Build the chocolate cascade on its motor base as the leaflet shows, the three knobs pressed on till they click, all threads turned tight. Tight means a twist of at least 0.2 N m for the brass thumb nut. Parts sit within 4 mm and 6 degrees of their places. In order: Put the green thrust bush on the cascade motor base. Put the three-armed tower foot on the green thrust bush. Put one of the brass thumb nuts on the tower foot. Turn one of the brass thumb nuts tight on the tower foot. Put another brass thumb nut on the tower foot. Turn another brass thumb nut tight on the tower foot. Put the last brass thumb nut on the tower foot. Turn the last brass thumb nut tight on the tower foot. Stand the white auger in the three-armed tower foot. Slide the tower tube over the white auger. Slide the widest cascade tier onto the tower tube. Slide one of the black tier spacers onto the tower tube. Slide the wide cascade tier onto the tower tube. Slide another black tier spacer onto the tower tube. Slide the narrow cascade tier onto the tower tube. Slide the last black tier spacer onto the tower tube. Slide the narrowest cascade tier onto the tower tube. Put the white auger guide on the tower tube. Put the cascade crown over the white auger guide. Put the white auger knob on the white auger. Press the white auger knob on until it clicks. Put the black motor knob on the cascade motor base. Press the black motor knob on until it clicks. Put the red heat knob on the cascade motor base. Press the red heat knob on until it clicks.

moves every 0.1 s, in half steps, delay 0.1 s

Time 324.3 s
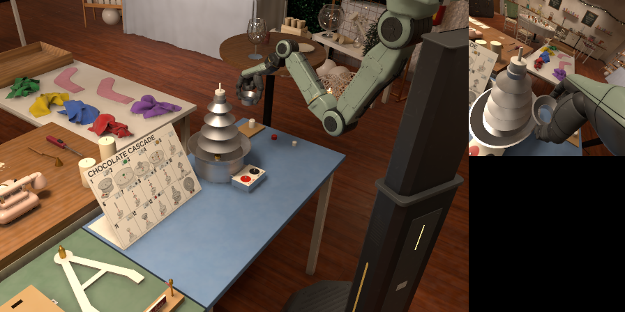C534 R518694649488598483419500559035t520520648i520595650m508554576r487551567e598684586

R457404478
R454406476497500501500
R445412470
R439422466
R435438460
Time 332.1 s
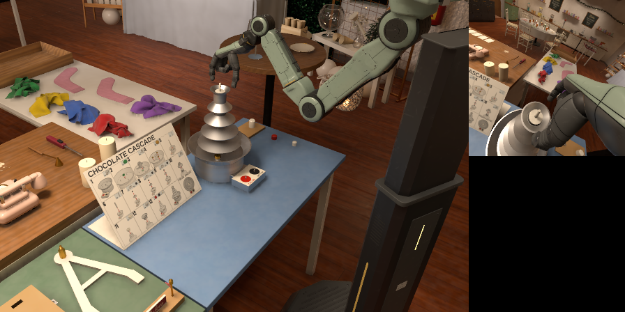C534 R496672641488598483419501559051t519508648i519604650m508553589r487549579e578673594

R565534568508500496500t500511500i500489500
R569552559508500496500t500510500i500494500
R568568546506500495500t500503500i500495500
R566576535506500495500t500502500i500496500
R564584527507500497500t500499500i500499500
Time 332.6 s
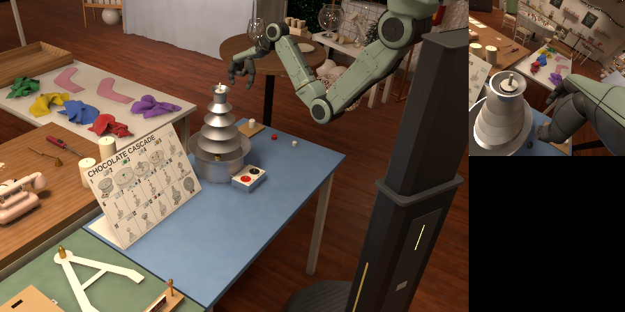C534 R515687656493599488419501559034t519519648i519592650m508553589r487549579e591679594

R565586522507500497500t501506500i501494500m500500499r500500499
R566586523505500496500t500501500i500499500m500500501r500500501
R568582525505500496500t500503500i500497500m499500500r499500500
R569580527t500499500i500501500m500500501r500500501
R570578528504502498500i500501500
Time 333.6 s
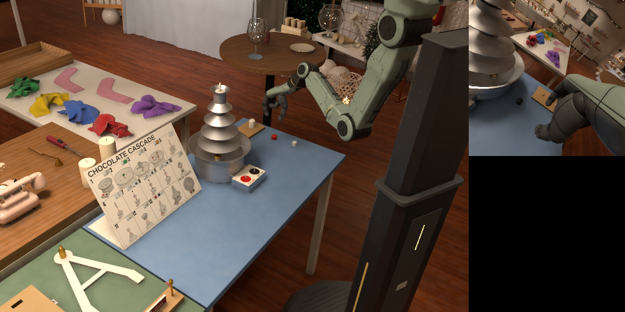C534 R553731673497600496419500559031t520521648i520591650m508553590r487549580e612688582

R575570539504500498500
R572570540504500498500
R571570538505502496500
R566566535
R556562531504500498500
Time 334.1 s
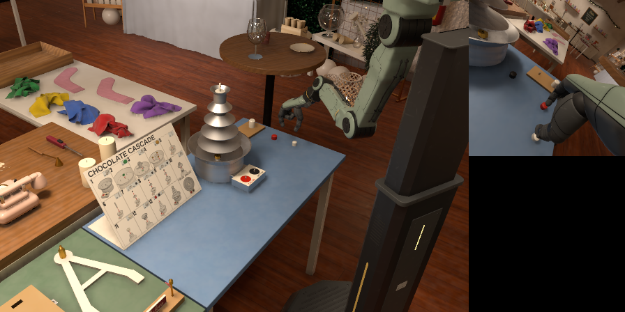C534 R573750684499600498419500559031t520521648i520591650m508553590r487549580e616687586

R537550520
R519536511
R508518503
R500506500
hold
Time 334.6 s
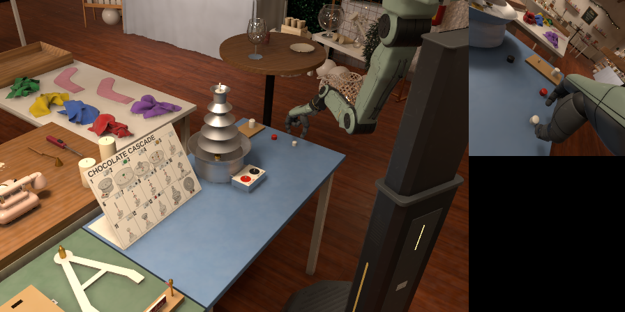C534 R579759687499600500419500559031t520521648i520591650m508553590r487549580e618686590

hold
R501514498501500498500t500501500i500499500
R501528498t500504500i500496500
R501538498
R500540500t500504500i500496500
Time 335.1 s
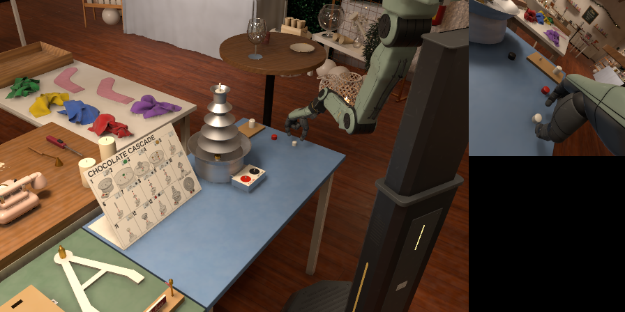C534 R579763687500600500419500559028t520523648i520588650m508553590r487549580e617686590

R500536500t500504500i500496500
R500526500
R501514498t500503500i500496500
R501506498t500503500i500496500
R500500500t500503500
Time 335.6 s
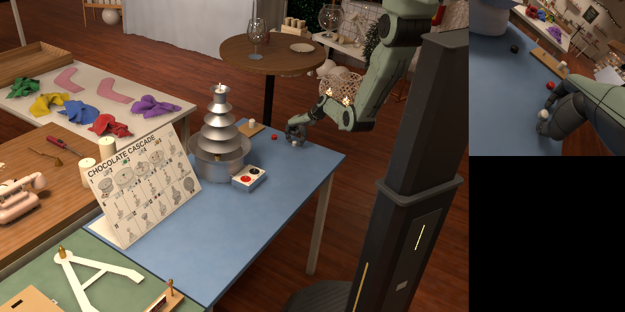C534 R579770687500600500419500559020t520529648i520582650m508553590r487549580e617685592

Rt499503500i500496500
Rt499504500i500496500
Rt500504500
Rt500504500i500496500
Rt500504500i500496500
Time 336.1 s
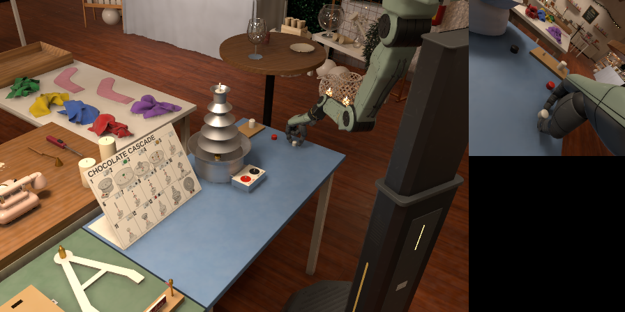C534 R579770687500600500419500559012t519534648i521577650m508553590r487549580e617685592

Rt500504500i500496500
Rt500504500i500496500
Rt500499500i500499500
Rt501504499i501495499m500500499r500500499
Rt501510497i502490497m500499496r500500496
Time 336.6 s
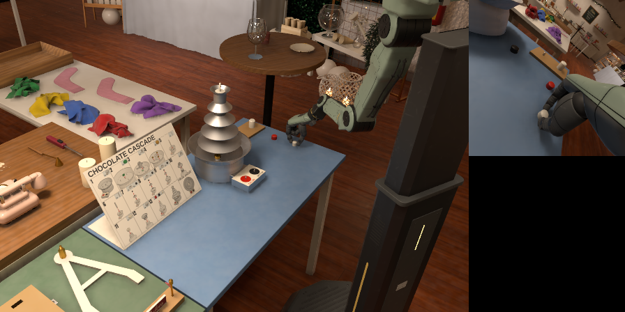C534 R579770687500600500419500559008t519536649i521574650m508553590r487549580e617685592

Rt501514496i502487496
Rm500500496r500500496
Rt501514497i502487496m500500496r500500497
Rm500500496r500500497
Rm500500496r500500497
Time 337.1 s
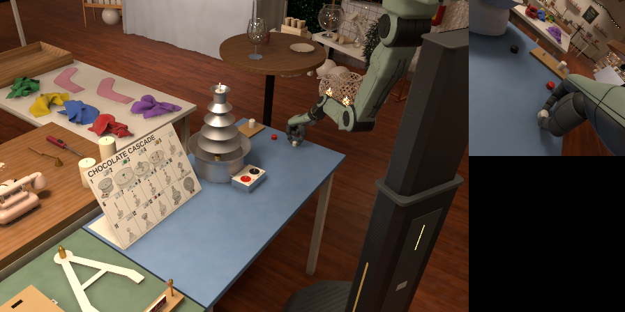C534 R579770687500600500419500559005t519538649i522573650m508552583r487549574e617685592

Rt502513496m500500496r500501497
hold
Rm500500496r500501497
R500498500
R497488498
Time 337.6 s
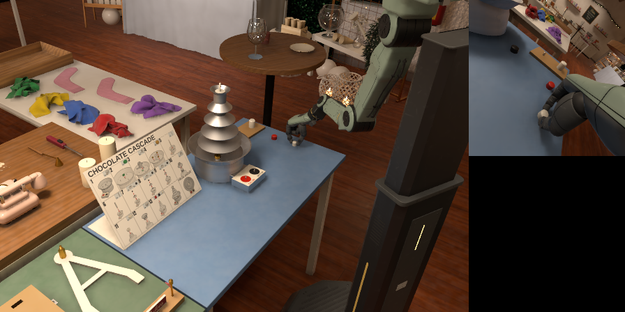C534 R579770687500600500419500559005t519538648i522573650m508552578r487550570e617685592

R492474494m500502499r500501498
R477460487
R463448480
R450436471
R439424466
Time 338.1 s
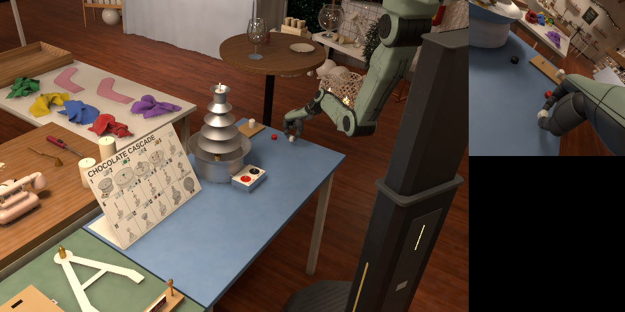C534 R571758682500600501419500559006t519538648i522573650m508554576r487551567e616687585

R435420463
R435418463
R435418463500500500500
R437418464
R437418464
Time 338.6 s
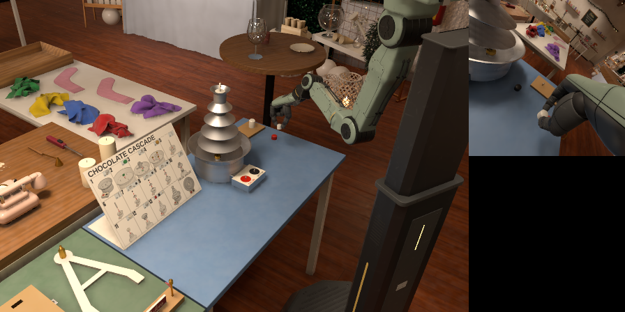C534 R555737673501600501420500559006t519539648i522573650m508554576r487551567e613689579

R436416466
R438416467
R439414466
R440412467
R441412469
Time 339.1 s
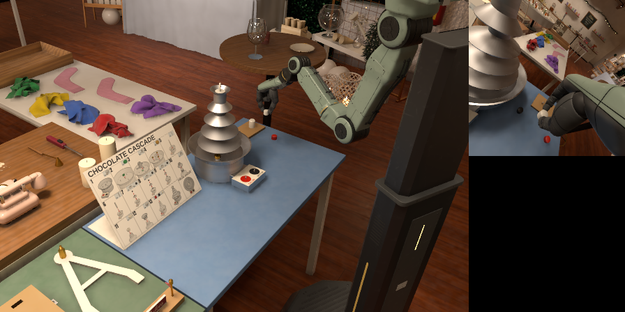C534 R538714663501600501420500559006t519539648i522573650m508554576r487551567e608688580

R443410471t503513497r500501500
R443410471
R443410471
R444410469
R442414468
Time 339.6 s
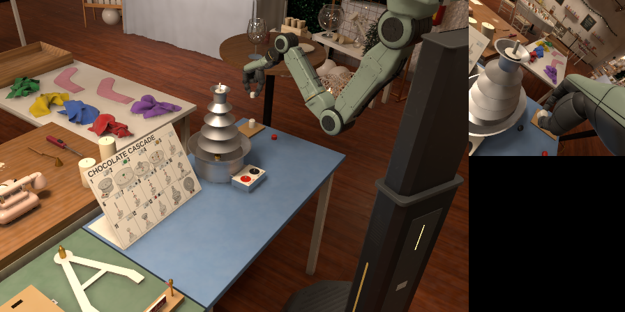C534 R521687654500600501420500559006t520539649i522573650m508554576r487552567e593682588

R437416464500500500500
R431424460
R427432455
R423444453
R422454451
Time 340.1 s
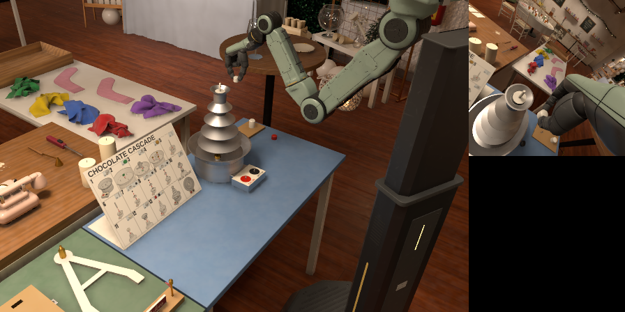C534 R504668644501600501420500560006t520539649i522573650m508554576r487552567e579675592

R433470457
R449488465
R470508480
R488520492
R498516499
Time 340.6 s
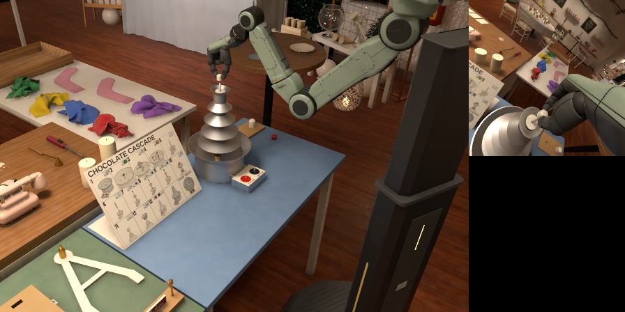C534 R490666635501600501420500560006t520539649i522573650m508554576r487552567e568670588

hold
hold
hold
hold
R504504501502500501500
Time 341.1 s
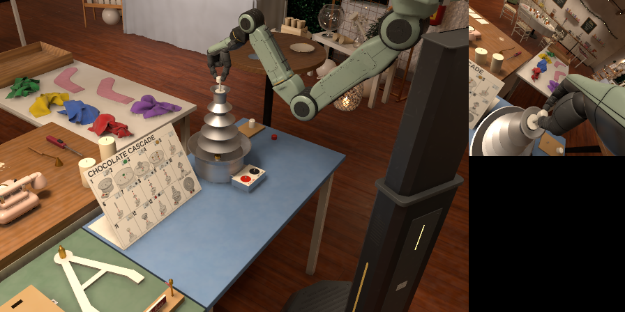C534 R490666635501600501420500559006t520539649i522573650m508554576r487552567e568670588

R506508502
R504510501502500501500
R503508499
R501508498
R500508500
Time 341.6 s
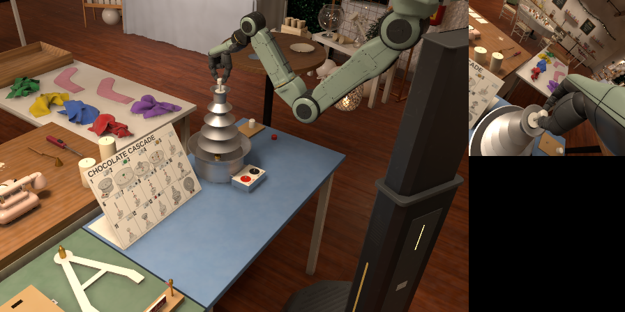C534 R491668635500600502420498559006t520539649i522573650m508554576r487552567e570672587

R500510500
R500510500
hold
hold
Rt501510497i501490497
Rt500503499i500497499
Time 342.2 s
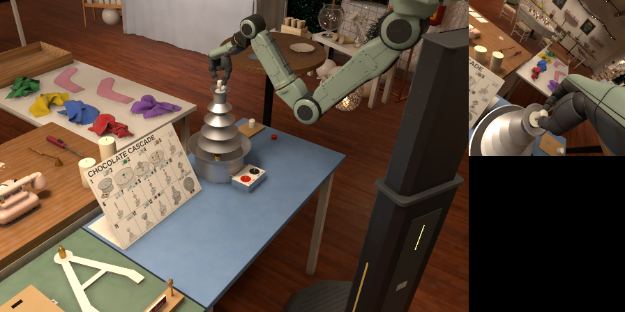C534 R491670635500600502420498559007t520538649i521573650m508554576r487552567e571672587

Rt500499500i500501500
hold
Rt500499500i500501500
hold
Rt501497500i500503500
Rt501497500
Rm500500501r500500501
Rt499499500i499501500m500499506r500498505
Rt499500500m500498509r500497508
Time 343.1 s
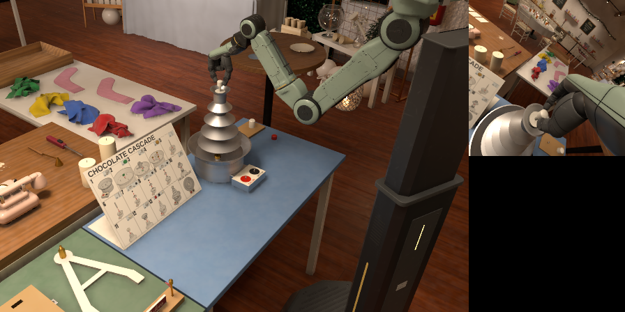C534 R491670635500600502420498559013t521534649i521577650m508554576r487552568e571673587

R500494500m500499508r500497508
R500486500m499501504r500499506
R501474498m499500503r500500504
R502468497m500500503
R499476497m500499504r500500502
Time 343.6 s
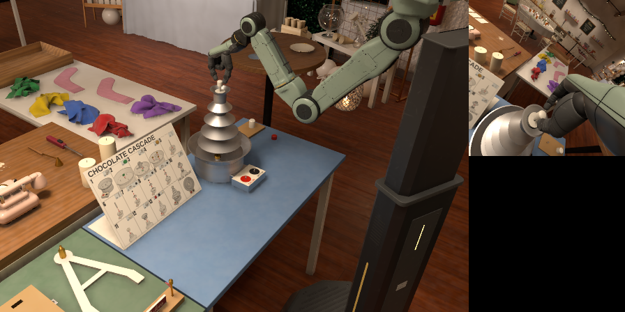C534 R491666635500600502420498559012t520534649i521578650m508553586r487549578e569671588

hold
Rm500500501
hold
Rt499502500i500498500
R503500499t500505500i501495500
Rt500505500i501495500
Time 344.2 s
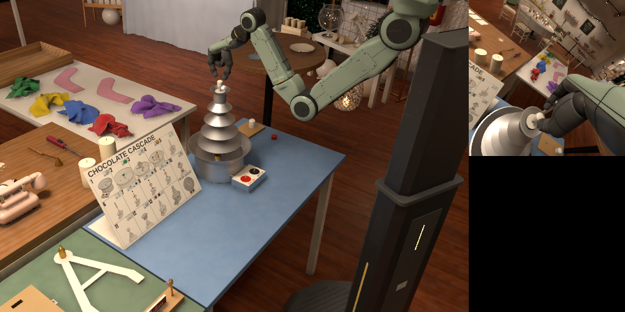C534 R491664634500600502420498559011t519535649i521577650m508552589r487548580e568670588

Rt500505500i500495500
Rt500505500i500495500
Rt500505500i501495500
Rt500505500i501494500
Rt500505500i501495500
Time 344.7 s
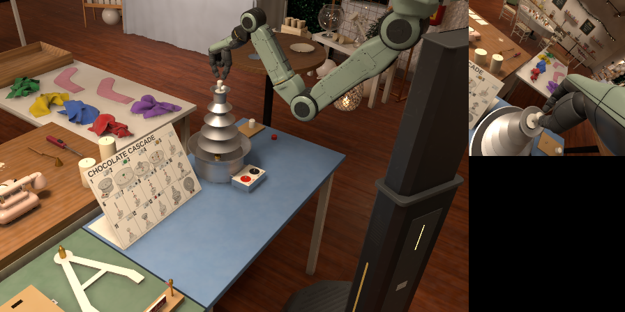C534 R491664634500600502420498559000t520542649i522570650m508552589r487548580e568670588

Rt499505500i500494500
Rt499505500
Rt500502499i500497499
R500502500t501509497i502490497m500500498r500500498
Rt501510497i502489497m500500496r500500496
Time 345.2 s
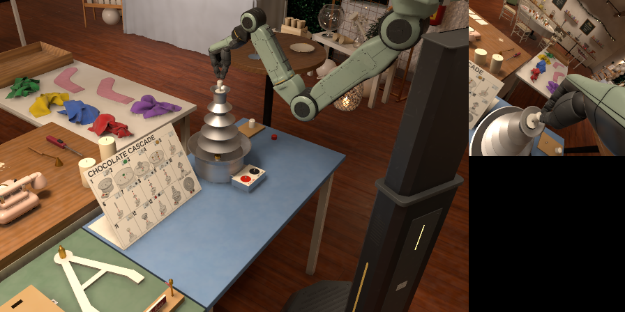C534 R491664634500600502420498559000t519547649i522563650m508552589r487548580e568670588

R500504500t501505499i501495499
R500504500t500504499i500497499m500500496r500500496
R500506500t500503499i500499500m500500498r500501498
R502506501i500499500m500500501r500501500
R502506501t500504499r500500502
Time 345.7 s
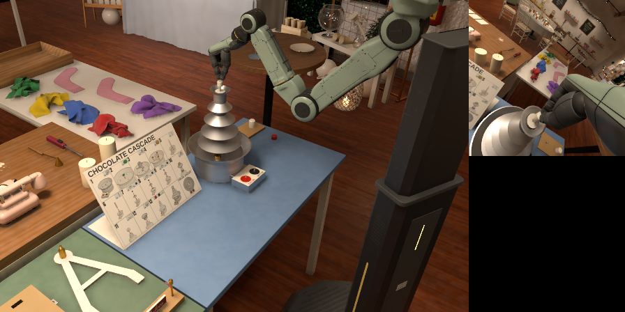C534 R491666634500600502420498559000t519547649i522562650m508552584r487549574e569671588

R500506500t501505498i501497499m500500501r500500501
R500506500t501504498i501498499
R500508500
R500508500t500504499i500501500r500500501
R500510500t501509497i501495498m500500501
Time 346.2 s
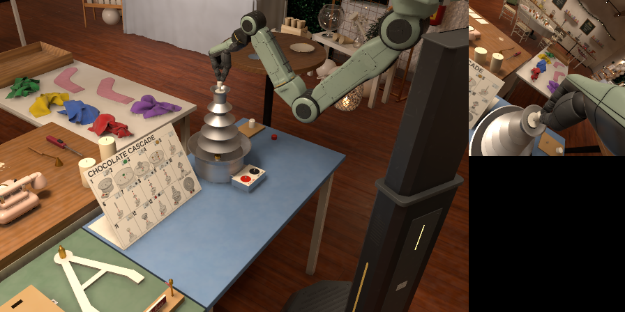C534 R491667634500600503420498559000t519546649i523560650m508552585r487549576e570671587

R500512500m500500499r500499500
R500514500t501510497r500500499
R500516500t501511498
R500518500r500500499
R500520500i500495499r500500499
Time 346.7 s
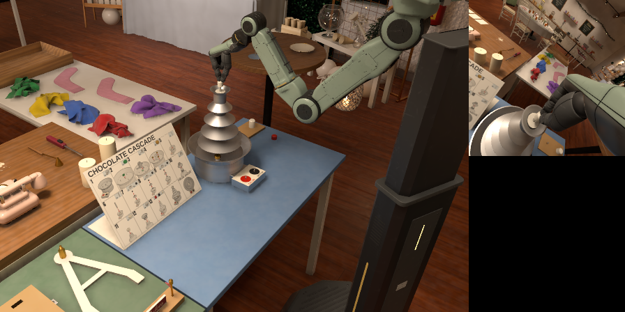C534 R491668634499600503420497560000t519546649i524559649m508552585r487549576e570672587

R500520500
R500524500m500500499
R500528500
R497502501498500499500
hold
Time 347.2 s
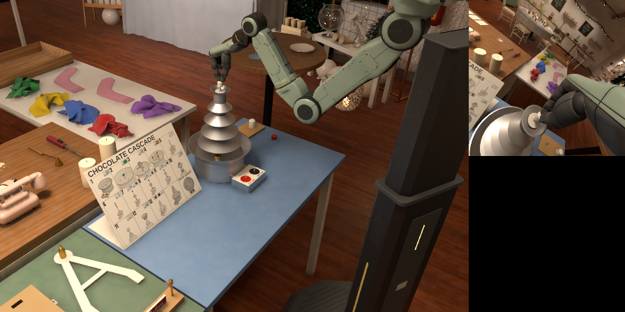C534 R491667634498600503420497559000t518547649i523561650m508552584r487549575e570672587

Ri501494498
Ri501492498
R503504499
Rt501507498i500495498
R500502500499500497500t501503499i499500500m500500502r500500501
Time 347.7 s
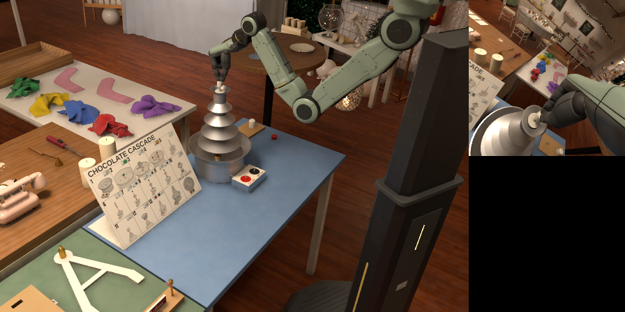C534 R491667634498600503420497559000t518548649i523561650m508552584r487549575e570672587

R500496500i499501500m500500504r500500503
R501492498m500500504r500499504
Rt502507498i501497499
Rt501505499i500499500r500500501
Rt501504499i500501500m500500501
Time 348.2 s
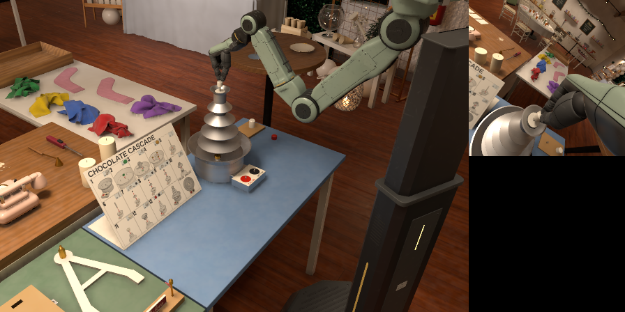C534 R491666634500600502420498560000t518547649i523561650m508552588r487548579e570671587

Rt501505499i500499500r500500501
Rt502507498i501497499r499500500
Rr500500499
Rt502514496i502488496m500500496r500500497
Rt502509497i501492497r500500496
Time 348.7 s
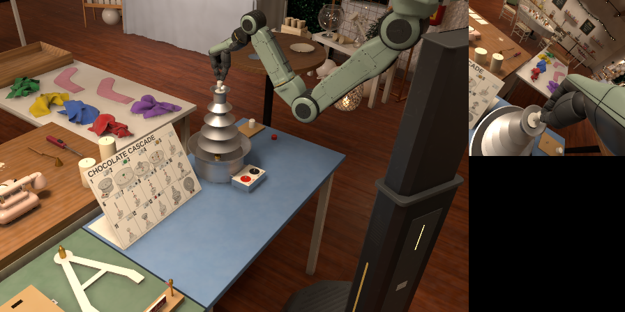C534 R491666634500600502420498560000t518549649i523563651m508552589r486548579e569671587

Rt501504499i500496499m500500496
Rt501502499i500498499m500500497r500501497
Rt501503499i500497499r500501499
Rt501502499i500499499m500500501r500500501
Rt501502499i500502500m500500503r500500503
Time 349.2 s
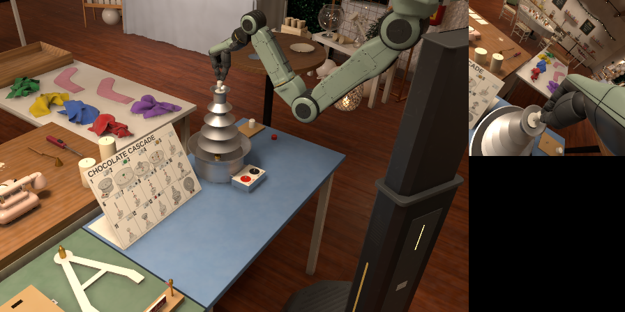C534 R491666634500600502420498560000t518547649i523562650m508552583r486549574e569671587

Rt501502499m500500505r500499504
hold
Rt501503499m500500503r500500502
Rt501504499i500502500
hold
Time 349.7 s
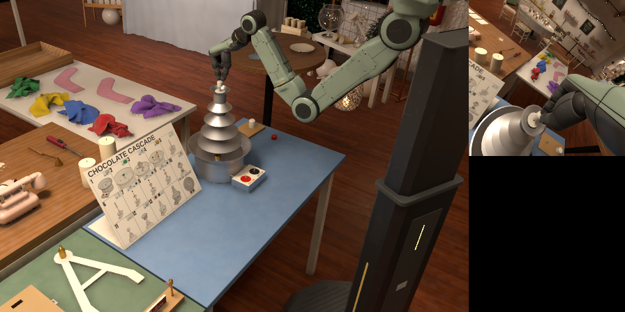C534 R491666634500600502420498560000t518546649i523561650m508552588r486549579e569671587

hold
hold
hold
Rt501503499
hold
hold
hold
Rt501504499m500500499
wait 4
Rt501503499
hold
hold
Rt501504499r500500499
Rm500500499
R500492500t501500499i500507501
R501482503t500486500i498520503m500500501r500500501
R511490512501504498500t500473500i497530502m500500502r500500502
R524514526502508497500t500473500i497531500
R533536540501510496500
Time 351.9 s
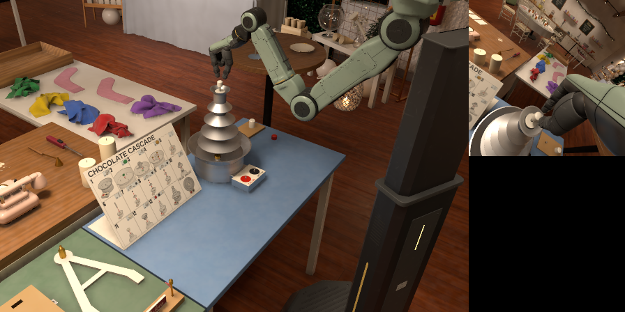C534 R492664635500600503420498560012t518533649i522577653m508552589r486549579e569670588

R542552553502514494500t501494500i499509498
R545564558503516495500i499502499
R545572555502516497500t501501500
R541578547501514498500
R535584541501512498500i500499500
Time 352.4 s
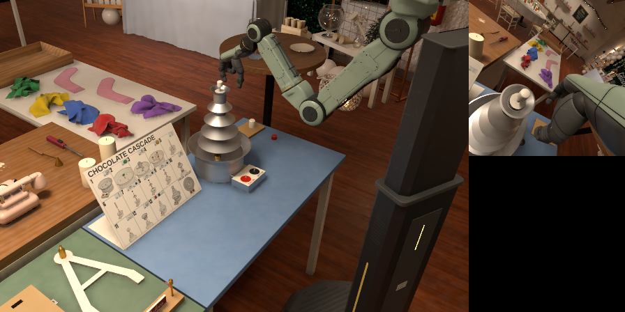C534 R503679649505600504429501570038t519517649i520595650m508552589r486549580e578676589

R530590537500510500500
R524592533499510502500t500501500
R521596529498508503500
R519598525498508503500
R520598524499508504500
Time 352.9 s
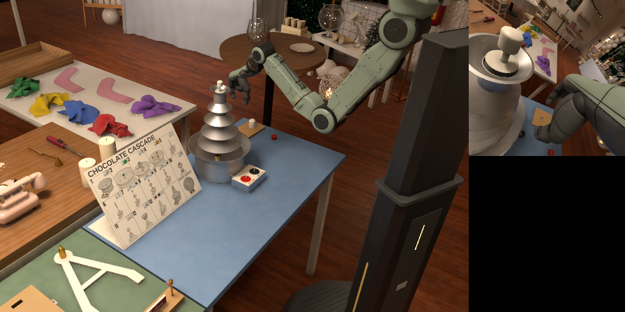C534 R511704659505600501436502577036t520518649i520594650m508552589r486549580e589682585

R520596524499506504500
R520596524499506504500
R520596524501506506500
R520596524501506506500
R519598522501506503500
